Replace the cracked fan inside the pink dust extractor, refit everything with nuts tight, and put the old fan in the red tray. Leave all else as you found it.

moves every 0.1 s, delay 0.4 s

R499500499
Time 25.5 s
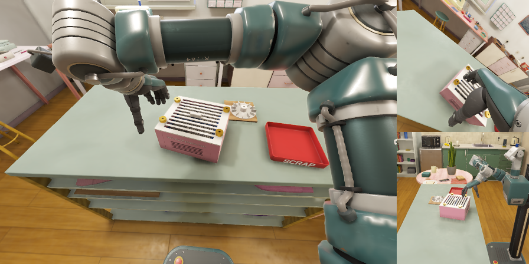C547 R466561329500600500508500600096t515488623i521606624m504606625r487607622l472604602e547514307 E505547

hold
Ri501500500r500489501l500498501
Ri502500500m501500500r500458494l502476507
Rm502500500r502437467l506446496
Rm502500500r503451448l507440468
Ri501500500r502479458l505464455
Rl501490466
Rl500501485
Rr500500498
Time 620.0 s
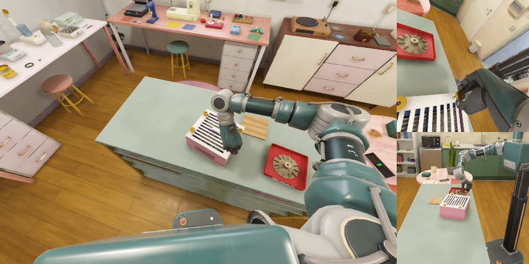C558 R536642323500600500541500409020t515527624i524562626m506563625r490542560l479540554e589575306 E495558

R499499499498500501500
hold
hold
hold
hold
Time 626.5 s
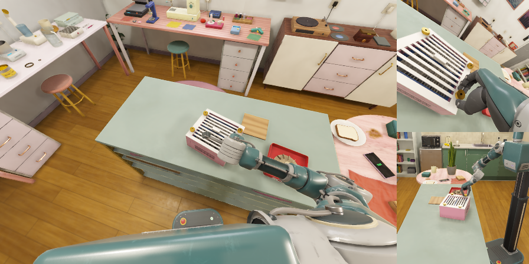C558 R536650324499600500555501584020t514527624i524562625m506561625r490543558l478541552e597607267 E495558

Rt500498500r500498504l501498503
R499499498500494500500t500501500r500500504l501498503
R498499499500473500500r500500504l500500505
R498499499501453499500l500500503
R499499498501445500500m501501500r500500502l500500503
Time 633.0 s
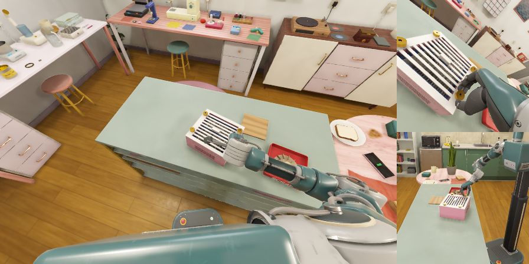C558 R536650324500600500538500592022t515525625i524563626m507562625r490543556l478542551e602603265 E495558

R498499498501451500500t500502500r500499504l501498505
R498499498501455501500m500501500l500500502
R498499499500460501500r500500502l500500502e507470511
R499499500500465501500e503473517
R499499500501468500500r500500502
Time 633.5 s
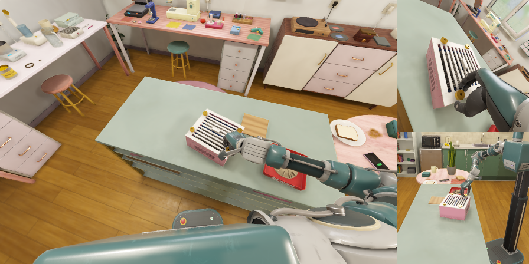C558 R535650324501600499468501595034t515521624i524570626m507569625r490540559l478540554e614584263 E495558

R500499499501468500500r500500502l501500502
R499500498500467500500r500500502
R498499498500466500500r500500502
R497499498500463500500
R498499498500456500500e485510525
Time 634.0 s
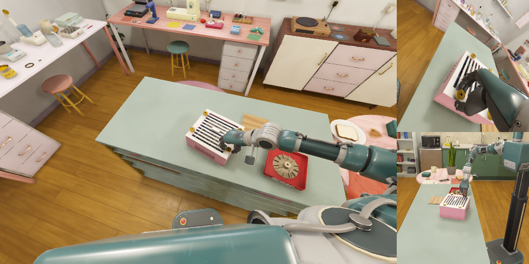C558 R535650324501600500411501545032t515523624i524570626m507570625r490540564l478539558e617570270 E495558

R498500498500449500500
R499499499500447499500
R499499498500446499500
R500499498501446499500e472507534
R500500498501446499500
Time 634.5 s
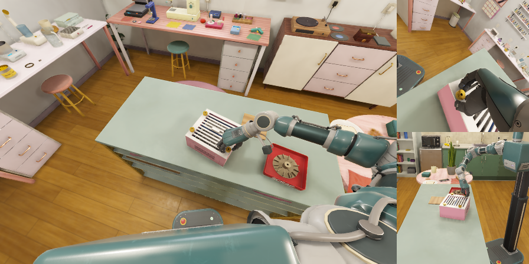C558 R535650323500600500403500475032t515523624i524570626m507570625r490540566l479539560e610574282 E495558

R500500499501446499500e471499532
R500500499500446499500t500504500i500494499m500497500
R501500499501446498500t500505500i500493499m500496500e474497524
R501500499501453498500t500505500i500494500m500496501
R500500499501472499500t499500500i500496500m500496500
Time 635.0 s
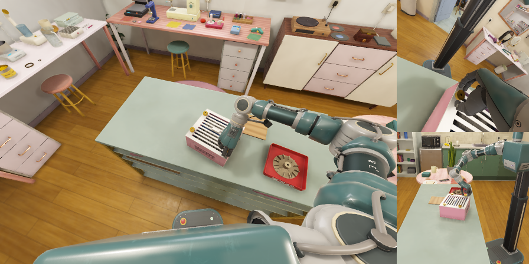C558 R535649323499600500467500406032t515523624i524570626m507570625r490540566l479539560e596578299 E495558

R499500498500490499500i500495500m500495500
Ri500499500m500495500
Rm500495500
R499500500501500500500m500495500
Rt501506499i499497499m500499499
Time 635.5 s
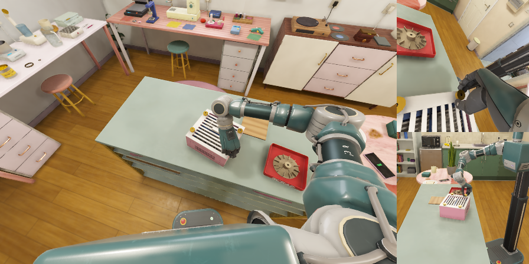C558 R536649323499600500540500408023t515526625i524563625m507564625r490540566l479539560e588577306 E495558

R499500500500506500500t501509498i499495499m499497498r500500497l500500498
R499500500500526500500t501510498m499496498
R499500499500545500500r500500497l501500497e520500484
R499500499500553501500i499494498m500495497r500500497
R499500499500554501500t502510498m500494497r500500497l501501498
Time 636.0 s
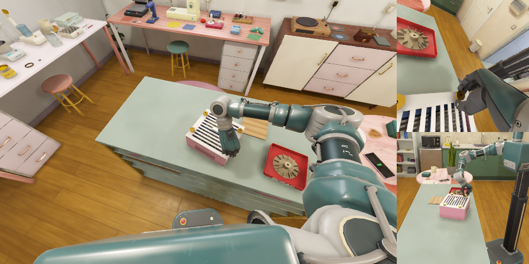C558 R536649323500600500540500408020t515526624i524562625m507561626r490540566l479539559e587577306 E495558

R499500499500554500500t502511497i499494498r500500497l500500498
R499500499500554500500r500500497l500500498e530492469
R499500500500554501500i499494498l500500498
R499500500500554501500r500501498l500501498
R499500499500554501500
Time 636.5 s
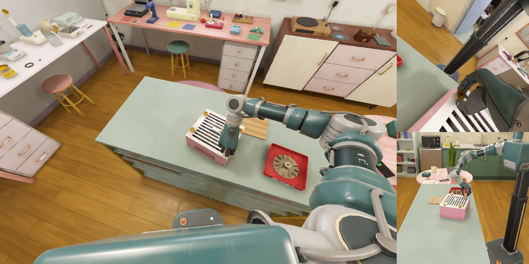C558 R535650323500600500459500409019t514527624i524561625m506561625r490540561l479540555e600578294 E495558

R499500499500552501500
R499500499500545501500r499501498l500501498
R500500499501538500500
R500500499501535500500
R499500499500533501500t502510498r500502499
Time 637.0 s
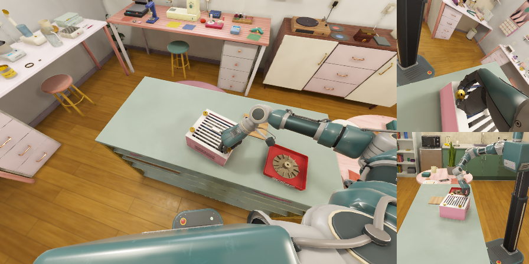C558 R535650324501600499401501484018t514528624i524561625m506561625r490541558l479541553e613572277 E495558

R499500499500532501500e504508483
R499500499500533500500t502507499i499495499m500496499r500501500e502517481
R499500498500536500500e499523481
R499500499500540500500t502509498i499494498m500495498
R500500499500545500500t502510498i498493498
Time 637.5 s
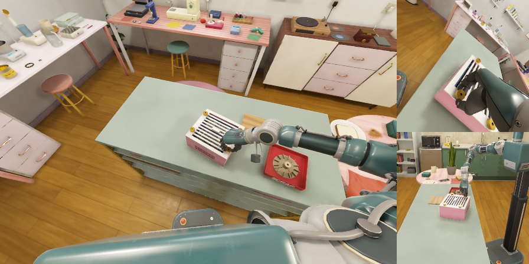C558 R535650324500600499413501550018t515528624i524561625m506561625r490543556l478542551e617571269 E495558

R500500499500550500500t502511498m500494498
R500500499500553500500
R500500500500554500500
R500500499500546500500t501507499i500496499m500497499
R499500499500526499500t500502500i500499500m500500499
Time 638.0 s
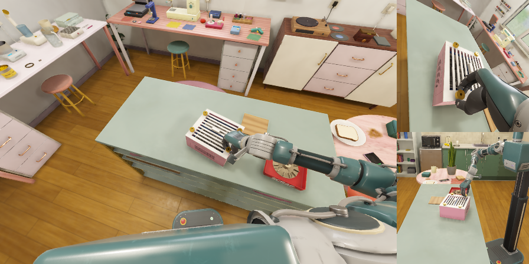C558 R535650324500600499469501595019t515528624i524562626m506561625r490543556l478542551e613586263 E495558

R499500499499509499500t500500499i500501500m500501500
R499500499499503499500t501499500i500502500m500502500
R499500499500493499500t501499500i500503500m500503500
R498499499501471499500t500498500i500503500m500503500e526468497
R498499499500454500500t500496499i500507500m500508500r500499502l500499502
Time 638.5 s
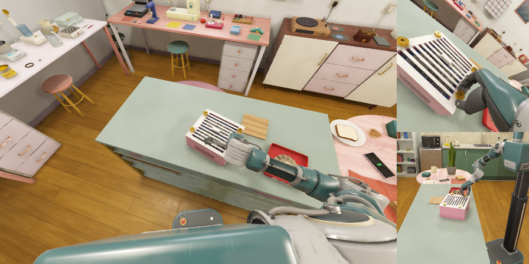C558 R536650324499600500539500592020t514526625i524561626m507560625r490543556l478542551e601604264 E495558

R498499498500447500500t500497500r500499504l500499503
R498499498500447500500t501500500r500497505l501498506
R497499498500451500500t500502500r500499506l500500504
R497499499500455501500l500500502
R498499499501460501500r500501503l500500502e507469512
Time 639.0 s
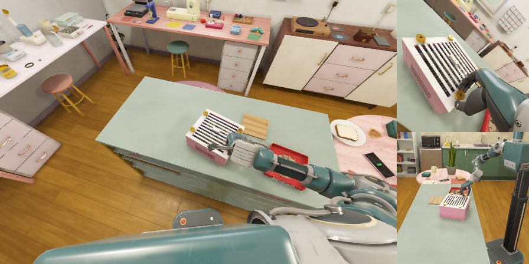C558 R536650324501600500506500600028t515523625i524566626m507565625r490543556l478541551e609594264 E495558

R499498499501465501500r500500502e504471516
R500498500501468501500r500500502
R499499500500468500500l501500501
R499500499500467500500r500499501
R498499498500466500500
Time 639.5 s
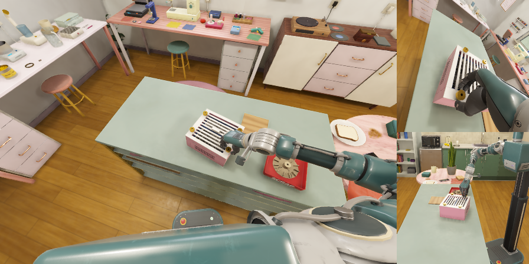C558 R535650324501600500424501565032t515523624i524570626m507570625r490541564l478540557e617572268 E495558

R498499497500462500500l500499501
R498499498501455500500
R498499499501449500500e480512531
R499499499500446500500
R499499498500446499500
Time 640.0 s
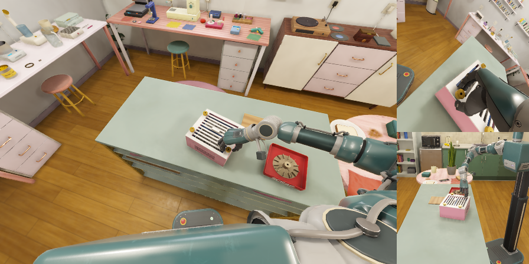C558 R535650324501600500400501509032t515523624i524570626m507570625r490540566l479540559e614572275 E495558

R499500498500446499500
R500500498501446499500e470504534
R501500498501446499500e471496533
R501500499501446498500t500504500i500494500m500495500
R500501499501446498500t500505500
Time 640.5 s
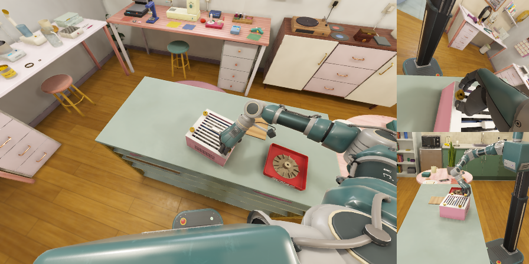C558 R535650323499600500427499431032t515523624i524570626m507570625r490540566l478539559e604578288 E495558

R500501499501454499500t500505500i500494500m500495500
R500500499501473499500t500499500i500493500m500495500
Rt500499500i500494500m500495500
Ri500498500m500495500
R499500499500500500500m500495500
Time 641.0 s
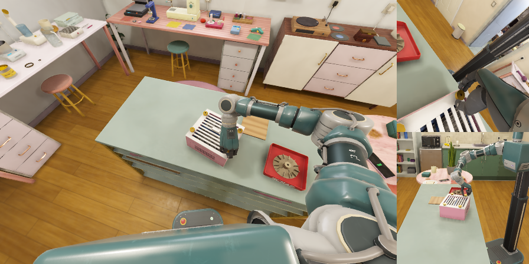C558 R535650323499600500517500402025t515526624i524566626m507567625r490540566l478539559e590578304 E495558

R499500500t500505499i499495499m500499499
Rt501510498i499493498m499498498r500501498l500501498
R499500500500508499500t501511498i499493498m499497498r500500497l501500497e502498499
R498500499500528500500t501509498r500500497l501501497
R498500499500546500500r500500497l501501497
